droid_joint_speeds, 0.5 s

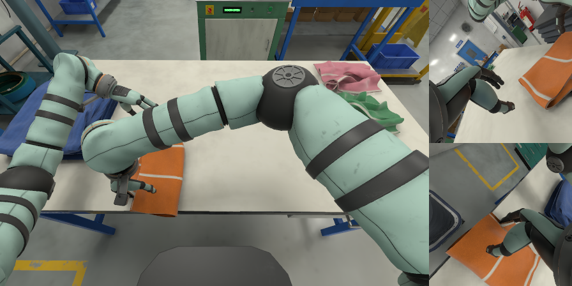R joints 107 1 -87 83 111 -77 37, 316 184 856, -1 -45 -89, 2 89 -45, 50, tips 12 11 104, 18 73 105, 4 75 105. L joints 50 39 -9 76 142 -122 -28, 528 202 902, -6 -34 -94, 14 93 -34, 43, tips 13 -11 105, 18 -67 105, 4 -67 106. Torso joints 199. Base. Head 0 46. Camera 166 2 1307, 56 0 -83, 0 -100 0

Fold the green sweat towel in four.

[0.06, 0.26, 0.08, 0.29, -0.02, 0.05, 0.14, 0.45, 0.000, 0.000, 0.000, 0.000, -0.002, 0.000, -0.002, -0.004, 0.000, -0.25, 0.12, 0.20, 0.67, -0.52, 0.46, 0.53, 0.46, 0.000, 0.000, 0.000, 0.000, 0.000, 0.000, 0.000, 0.000, 0.000, 0.000, 0.000, 0.000, 0.000, 0.00, 0.00]
